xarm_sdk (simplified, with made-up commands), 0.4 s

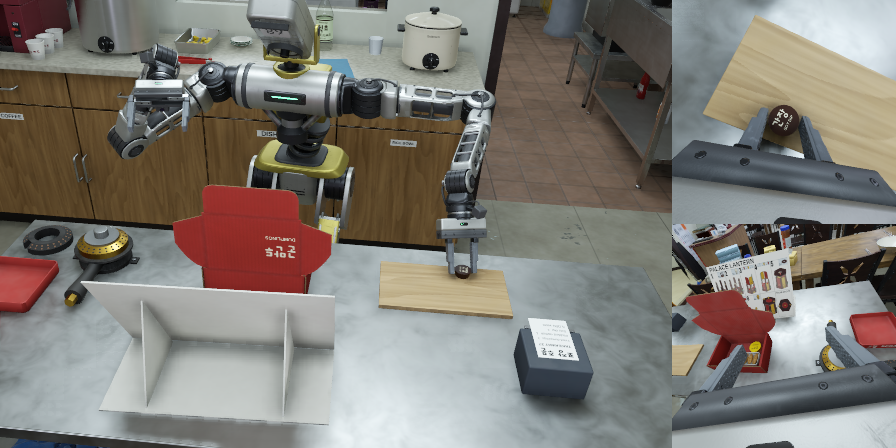R 446 -210 1119, 84 27 -47, 31 -95 0, 110. L 425 528 829, 53 17 -83, 30 -95 0, 44. Base. Camera 1671 441 1706, -83 -15 -53, -20 98 3
right.set_servo_cartesian([445.5, -210.2, 1119.1, -179.7, -62.0, 17.6])
right.set_gripper_position(850)
left.set_servo_cartesian([424.5, 528.1, 828.6, -179.8, -33.8, 17.5])
left.set_gripper_position(341)
base.move(0.0, 0.0, 0.0)

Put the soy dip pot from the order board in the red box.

left.set_servo_cartesian([424.4, 528.4, 828.8, -179.8, -33.9, 17.5])
left.set_gripper_position(283)
base.move(-0.1, 0.1, 0.0)
